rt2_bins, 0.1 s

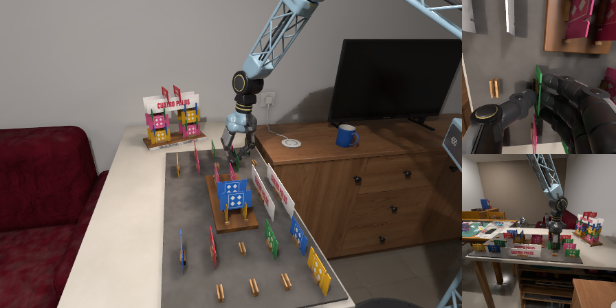R 777 -175 64, 10 7 -99, 83 54 12, 3, tips 0 -15 176, 30 13 178, 0 11 178, -30 12 178. Base. Camera 471 686 552, 31 -82 -47, -93 -36 2

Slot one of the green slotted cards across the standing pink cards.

0 128 128 127 128 128 128 255 128 129 128 128 127 128 128 127 128 128 127 128 128 128 128
